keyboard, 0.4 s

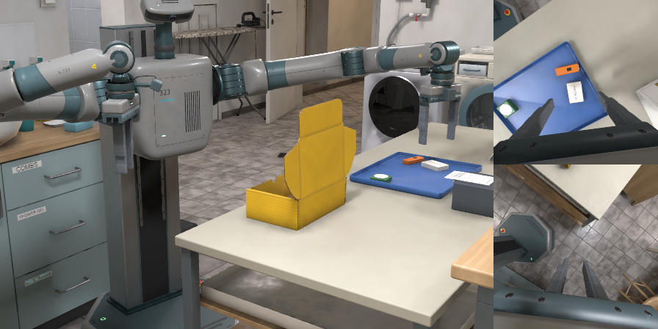R -294 427 1482, 0 100 0, -15 0 -99, 35. L 583 471 1929, 0 100 0, 86 0 50, 109. Base. Camera 570, 0 28 96, 100 0 0

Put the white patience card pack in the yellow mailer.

L> f52 s3 x39
